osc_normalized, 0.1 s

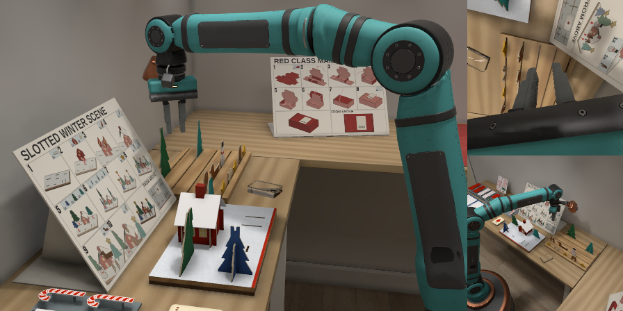R 753 -90 198, -3 -2 -100, 77 64 -4, 22. Base. Camera 104 933 548, 41 -85 -33, -90 -43 0

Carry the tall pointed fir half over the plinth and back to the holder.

[0.112, -0.105, -0.001, -0.003, 0.003, -0.123, 0.61, 0.000, 0.000, 0.000]
